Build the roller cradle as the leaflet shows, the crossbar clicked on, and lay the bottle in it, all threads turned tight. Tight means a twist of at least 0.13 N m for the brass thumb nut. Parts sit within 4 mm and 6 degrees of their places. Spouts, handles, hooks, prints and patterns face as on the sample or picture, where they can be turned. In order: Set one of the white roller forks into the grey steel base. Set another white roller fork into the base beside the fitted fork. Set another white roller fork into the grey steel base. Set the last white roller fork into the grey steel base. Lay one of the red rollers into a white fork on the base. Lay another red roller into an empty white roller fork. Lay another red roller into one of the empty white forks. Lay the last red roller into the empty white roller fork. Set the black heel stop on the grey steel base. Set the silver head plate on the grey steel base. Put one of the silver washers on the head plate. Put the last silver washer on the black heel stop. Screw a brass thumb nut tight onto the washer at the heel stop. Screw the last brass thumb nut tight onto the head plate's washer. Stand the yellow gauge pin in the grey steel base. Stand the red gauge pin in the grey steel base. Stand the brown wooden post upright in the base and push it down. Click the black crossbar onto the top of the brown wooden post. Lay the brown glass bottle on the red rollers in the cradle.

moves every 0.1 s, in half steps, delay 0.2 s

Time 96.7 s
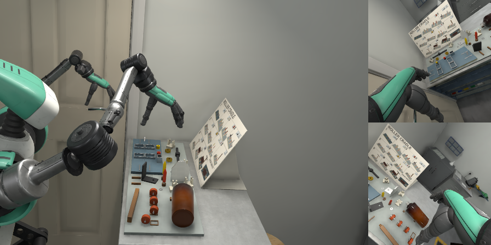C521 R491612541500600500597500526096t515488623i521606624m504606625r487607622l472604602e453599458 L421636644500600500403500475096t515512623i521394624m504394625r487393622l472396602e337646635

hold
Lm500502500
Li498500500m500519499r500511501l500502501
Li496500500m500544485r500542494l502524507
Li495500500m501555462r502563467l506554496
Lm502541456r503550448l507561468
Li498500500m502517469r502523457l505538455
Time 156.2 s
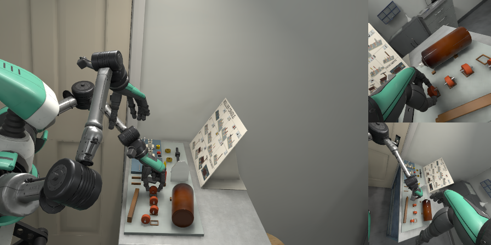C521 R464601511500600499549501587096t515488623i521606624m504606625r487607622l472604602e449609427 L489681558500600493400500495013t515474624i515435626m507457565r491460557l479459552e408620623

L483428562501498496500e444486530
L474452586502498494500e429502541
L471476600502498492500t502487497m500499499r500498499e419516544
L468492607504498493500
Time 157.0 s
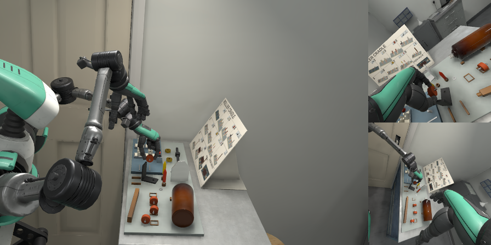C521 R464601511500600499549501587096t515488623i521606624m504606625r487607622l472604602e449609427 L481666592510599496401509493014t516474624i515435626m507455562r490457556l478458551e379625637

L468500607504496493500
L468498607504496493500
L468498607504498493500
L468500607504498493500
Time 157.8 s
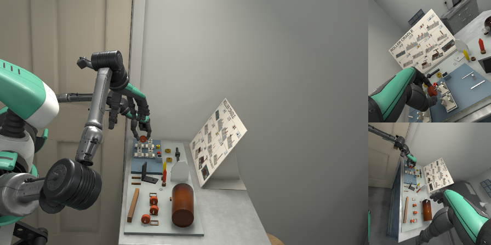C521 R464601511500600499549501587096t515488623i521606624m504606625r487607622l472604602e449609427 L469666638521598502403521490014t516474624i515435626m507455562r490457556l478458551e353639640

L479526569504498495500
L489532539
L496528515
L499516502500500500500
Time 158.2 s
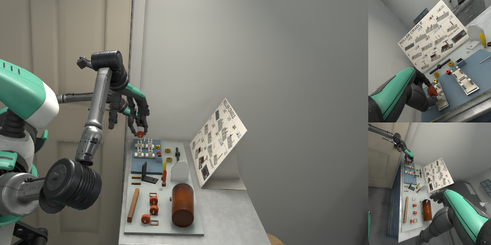C521 R464601511500600499549501587096t515488623i521606624m504606625r487607622l472604602e449609427 L465671653524597504404525489014t516474624i515435626m507455562r490457556l478458551e348641639

hold
hold
hold
hold
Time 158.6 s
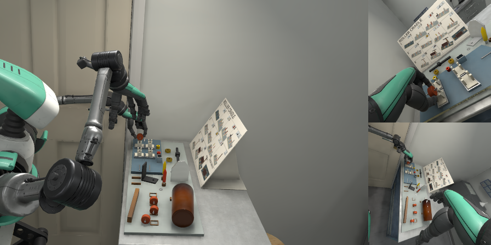C521 R464601511500600499549501587096t515488623i521606624m504606625r487607622l472604602e449609427 L465673654524597504404525489014t516474624i515435626m507455562r490457556l478458551e348641639

hold
L501500498
hold
L501500498
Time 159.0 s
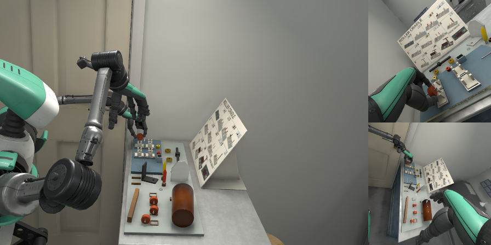C521 R464601511500600499549501587096t515488623i521606624m504606625r487607622l472604602e449609427 L465673654524597504404525489014t516474624i515435626m507455562r490457556l478458551e348641639

hold
hold
hold
L500508500500502500500
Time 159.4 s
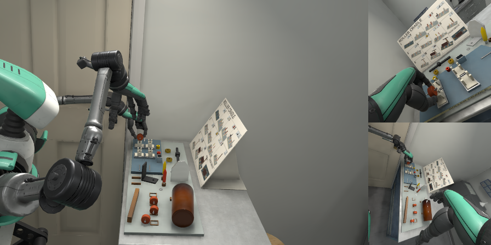C521 R464601511500600499549501587096t515488623i521606624m504606625r487607622l472604602e449609427 L465673653524597504404524489014t516474624i515435626m507455562r490457556l478458551e348641639

L499516502502504501500
L499518502
L500516500
L500516500
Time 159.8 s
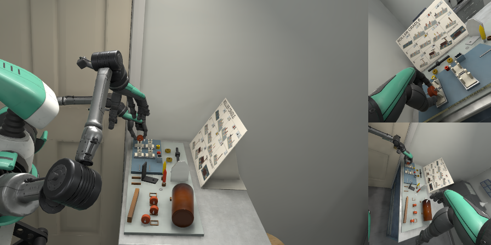C521 R464601511500600499549501587096t515488623i521606624m504606625r487607622l472604602e449609427 L466676654524597504403524491014t516474624i515435626m507455562r490457556l478458551e348642639

L500516500
L498512499
hold
L500500500
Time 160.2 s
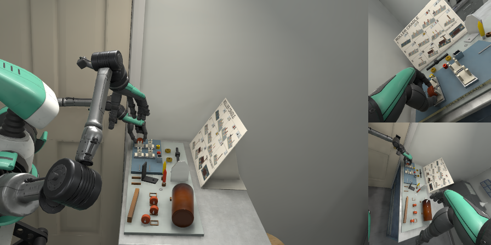C521 R464601511500600499549501587096t515488623i521606624m504606625r487607622l472604602e449609427 L466679654524597504403524490014t516473624i515435626m507455562r490457556l478458551e348642639

hold
hold
hold
hold
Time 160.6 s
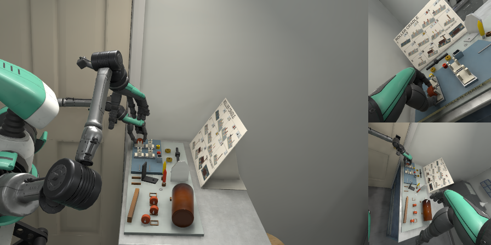C521 R464601511500600499549501587096t515488623i521606624m504606625r487607622l472604602e449609427 L466679654524597504403524490014t516473624i515435626m507455562r490457556l478458551e348642639

hold
Lt500488497
L499500502
hold
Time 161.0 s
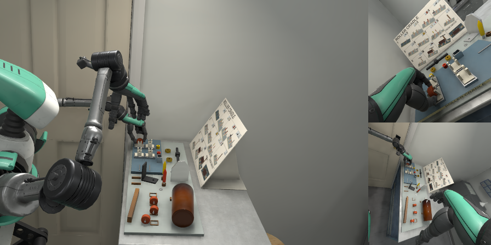C521 R464601511500600499549501587096t515488623i521606624m504606625r487607622l472604602e449609427 L466679654524597504403524490014t516473624i515435626m507455562r490457556l478458551e348642639

hold
hold
Lt500494498i501507498
Lt500501500i500501500
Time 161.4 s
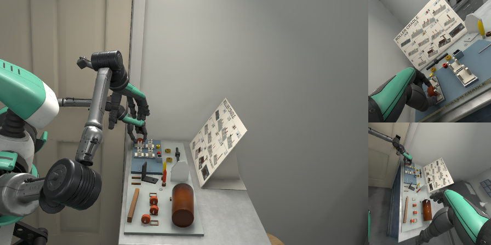C521 R464601511500600499549501587096t515488623i521606624m504606625r487607622l472604602e449609427 L466679654524597504403524490014t516473624i515435626m507455562r490457556l478458551e348642639

Li500499500
Lt500501500i500498500
Lt500502500i500498500
Lt500503500i500497500
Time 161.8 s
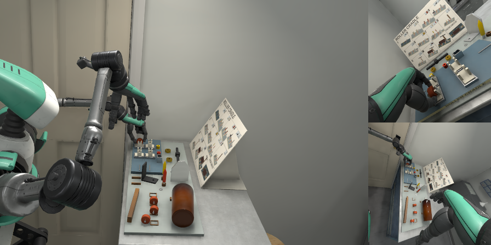C521 R464601511500600499549501587096t515488623i521606624m504606625r487607622l472604602e449609427 L466679654524597504403524490016t515475624i515433626m507455562r490457556l478458551e348642639

Lt500507500i500492500m500501504r500500503l500501501
Lt500505500m500502507r500501504l501503503
Lm499501508r500502507l501502505
Lm499500506l500501503
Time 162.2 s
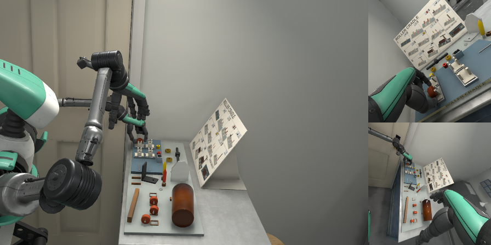C521 R464601511500600499549501587096t515488623i521606624m504606625r487607622l472604602e449609427 L466679654524597504403524490025t515481624i515426626m507456566r490458558l478460553e348642639

Lm500500505r500500503l500500502
Lr500500502l500500502
Lm500500502r500500502
Ll500500502
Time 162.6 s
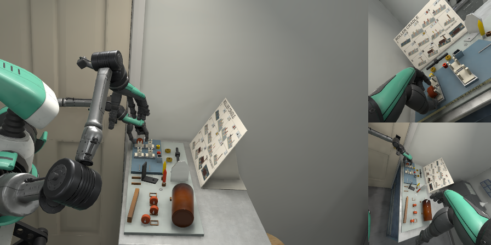C521 R464601511500600499549501587096t515488623i521606624m504606625r487607622l472604602e449609427 L466679654524597504403524490026t515482624i515425626m506457573r490459563l478461556e348642639

Lr500500502l500500502
Lr500501501
R501494496 L500494500
R503486488 L500482500
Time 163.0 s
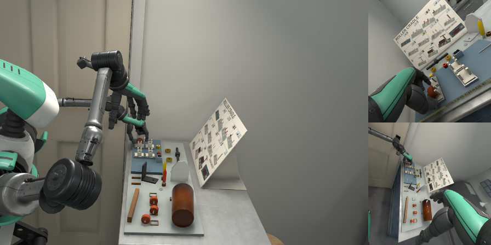C521 R464601511500600499549501587096t515488623i521606624m504606625r487607622l472604602e449609427 L466679654524597504403524490026t515482624i515425626m506457574r490459566l478461559e348642639

R507472473 L501464490
R510454455 L504444472
R513440444 L509446444498502501500
R517436438 L517464414496504505500
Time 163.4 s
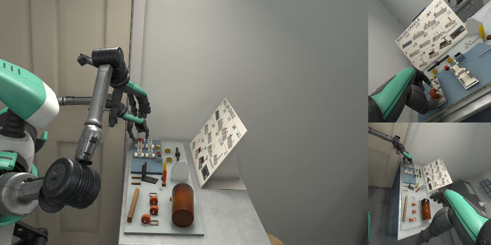C521 R466596506500600499549501587096t515488623i521606624m504606625r487607622l472604602e448608426 L466672652524597504403524490026t515482624i515425626m506457574r490460566l478461559e348641639

R514446448498498499500 L520486396498504508500
R510464465 L521496387498504506500
R505480483 L521500387496504505500
R502492492 L521500387496504505500
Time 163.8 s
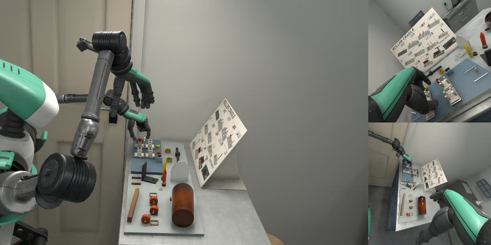C521 R468585495500600499549501587096t515488623i521606624m504606625r487607622l472604602e446604426 L469668631520598502402520493026t515482624i515425626m506457574r490460566l478461559e353639640

L521500387496504505500
L521498385496504505500e559474504
L521498385496504505500e566468502
L521498387498504506500e574468495
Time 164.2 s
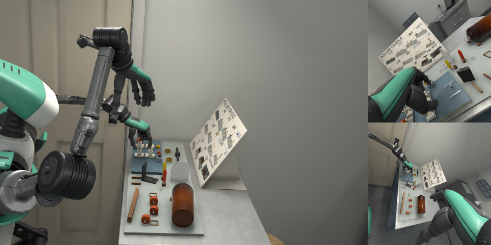C521 R468584494500600499549501587096t515488623i521606624m504606625r487607622l472604602e446604426 L472668607516599499401516495026t515482624i515425626m506457574r490460566l478461559e363635640

L519502387498504506500e577472492
L521500387496504505500e584468482
L521498387496504505500e585464476
L521498387498504506500e590464469
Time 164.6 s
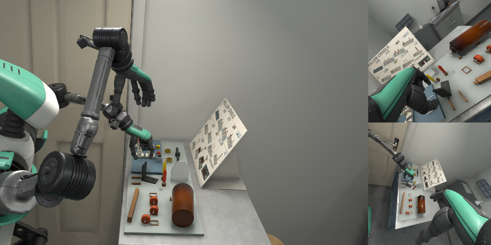C521 R469584494500600499549501587096t515488623i521606624m504606625r487607622l472604602e446604427 L476668583512599498401512497026t515482624i515425626m506457574r490460566l478461559e380629638

L521500387498504506500e592470461
L521500387496504505500e589474454
L521500387496504505500e588476445
L519498387496504505500e586478436
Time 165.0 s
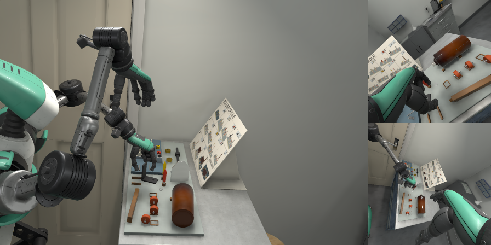C521 R468584494500600499549501587096t515488623i521606624m504606625r487607622l472604602e446604427 L480668560507600496400507500026t515482624i515425626m506457574r490460566l478461559e398622629

L519500387498504506500e581480431
L521500387499504504500e577484424
L521500387497504503500e569488422
L519506391496504505500e562492419
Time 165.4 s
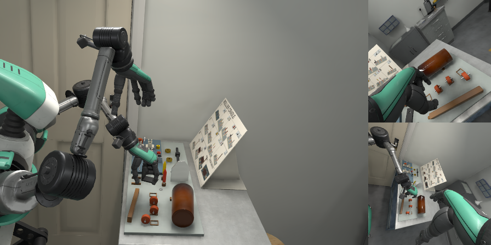C521 R468584494500600499549501587096t515488623i521606624m504606625r487607622l472604602e446604427 L483668536503600495400503503026t515482624i515425626m506457574r490460566l478461559e415617614

L517518407497504503500
L513538431499502502500
L507546460499502502500
L502540484
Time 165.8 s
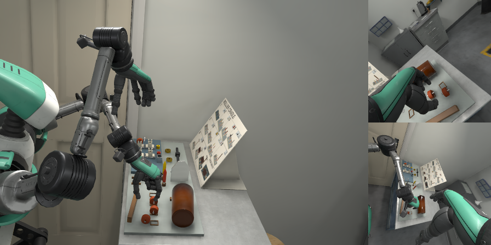C521 R468584494500600499549501587096t515488623i521606624m504606625r487607622l472604602e446604427 L486672516500600494400500505026t515482624i515425626m506457574r490460566l478461559e426618599

L501526498
hold
L498502501
hold
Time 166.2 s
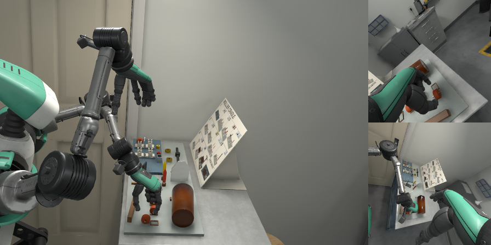C521 R468584495500600499549501587096t515488623i521606624m504606625r487607622l472604602e446604427 L486678514499600493400499506026t515482624i515425626m506457574r490460566l478461559e428621597

hold
hold
L500508500498500499500
L500518500
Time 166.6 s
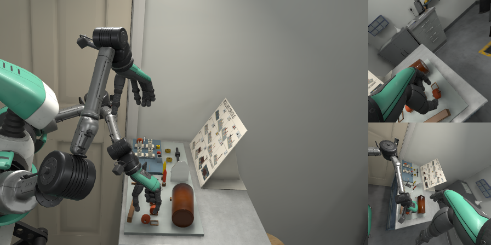C521 R468584494500600499549501587096t515488623i521606624m504606625r487607622l472604602e446604427 L486678514499600493400499506026t515482624i515425626m506457574r490460566l478461559e428621597

L499530502
L499534502e502506499
L500530500e502506499
L498520499501500498500
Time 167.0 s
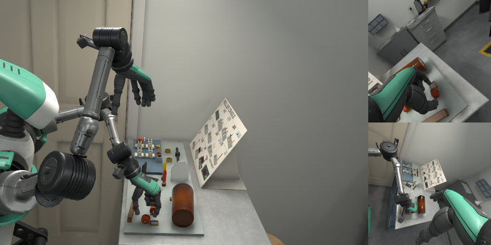C521 R468584494500600499549501587096t515488623i521606624m504606625r487607622l472604602e446604427 L486684514499600492400499506026t515482624i515425626m506457574r490460566l478461559e428623597

hold
L500502500
hold
hold
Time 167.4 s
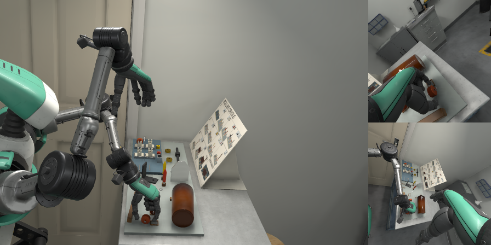C521 R468584494500600499549501587096t515488623i521606624m504606625r487607622l472604602e446604427 L486686514500600493400500505026t515482624i515425626m506457574r490460566l478461559e429624597

Lt500497500i500504500
Lt500495500i500506500
Li500506500
Lt500496500i500506500
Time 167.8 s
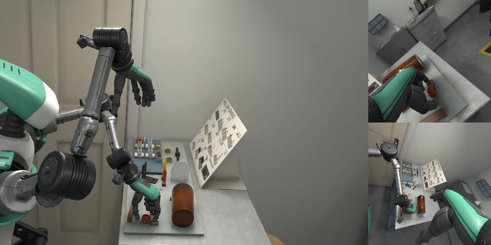C521 R468584494500600499549501587096t515488623i521606624m504606625r487607622l472604602e446604427 L486687514500600493400500505022t515479624i515428626m506457574r490460566l478461559e429624597

Lt500496500i500506500
Li500506500
Lt499496500i500507500
Lt500498500i500505499
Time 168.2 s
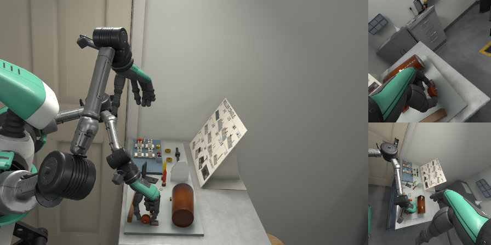C521 R468584494500600499549501587096t515488623i521606624m504606625r487607622l472604602e446604427 L486687514500600493400500506015t516475624i515434626m506457574r490460566l478461559e429624597

Lt500493498i501509497m500500498r500499498l501500499
Lt501487497i502513496m500500497r500500497l501500497
Lt501486496i502512496m500500497r500500497
Lt502485496i502513496m500500497r500500497l501500497
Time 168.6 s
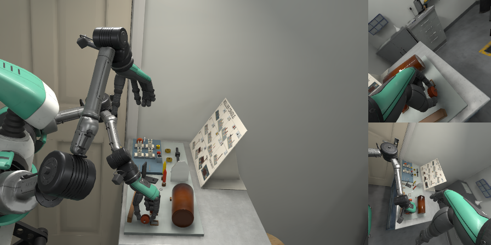C521 R468584494500600499549501587096t515488623i521606624m504606625r487607622l472604602e446604427 L486687514500600493400500506014t515475624i515437626m506456572r490460564l479461558e429624597

Lm500500497r500500497
Lt501486497m500500497r500500497l500499498
Lm500500497r500500497l500500498
L498496499
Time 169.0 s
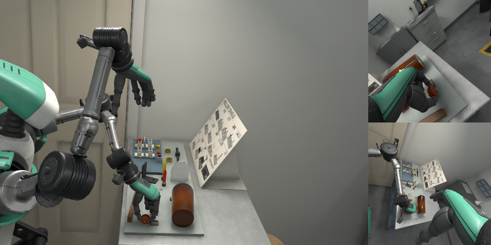C521 R468584494500600499549501587096t515488623i521606624m504606625r487607622l472604602e446604427 L486687514500600493400500506013t516474624i516436626m506456568r491460561l479461555e429624597

L498488499m500500497r500499497l500499498
L497476503
L490464522m500500497
L478456544501498498500m500499498r499499499l500499499
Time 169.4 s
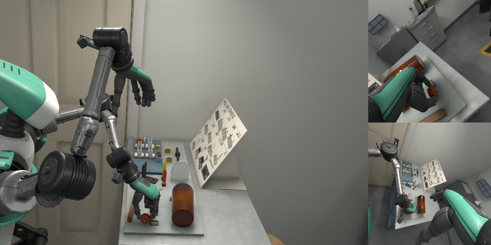C521 R468584494500600499549501587096t515488623i521606624m504606625r487607622l472604602e446604427 L486684514500600493400500506013t515475624i516436626m506456565r491459557l479459552e428623597

L464466571501496496500e454480562
L453480589502494494500e440486577
L448486600502494494500r500498499e427496584
L447490602502496494500e417504585
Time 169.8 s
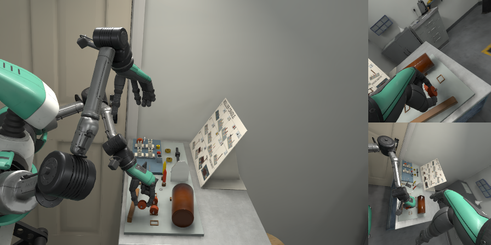C521 R468584494500600499549501587096t515488623i521606624m504606625r487607622l472604602e446604426 L480677528503600493400503503014t515475624i516436626m506455563r490458557l478459551e420619610

L450490600502496494500e408508578
L452490601502496494500e399514574
L457490604503494497500
L463488606503494497500
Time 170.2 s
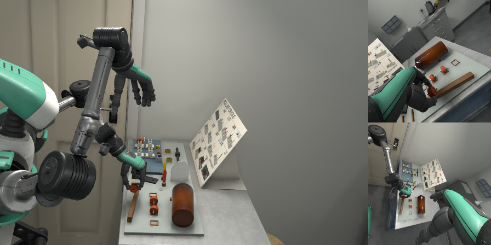C521 R468584494500600499549501587096t515488623i521606624m504606625r487607622l472604602e446604427 L470675549509599494400509500014t515475624i516436626m506455563r490457556l478458551e401621627

L468488607504494495500
L474488609504496495500
L480490611504496495500
L488488611502494494500
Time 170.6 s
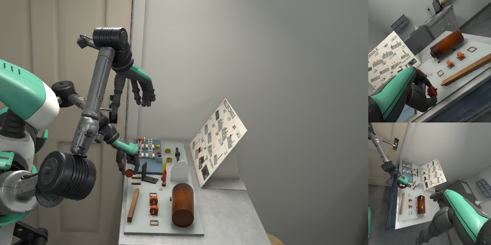C521 R468584494500600499549501587096t515488623i521606624m504606625r487607622l472604602e446604427 L464673572513599496401513496014t515475624i516436626m506455563r490457556l478458551e378629638

L495490611502494494500
L501490610504494495500
L507490610504494493500
L511488611504494493500
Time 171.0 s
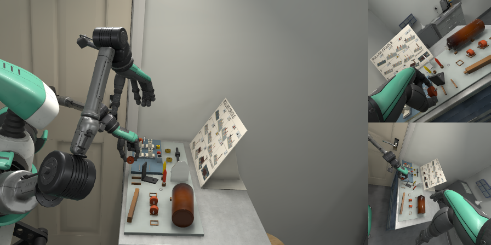C521 R468584494500600499549501587096t515488623i521606624m504606625r487607622l472604602e446604427 L463671595517598498402517493014t515475624i516436626m506455563r490457556l478458551e360637640

L511488611504496495500
L512490609504496495500
L511500596504496495500
L507512579502496494500
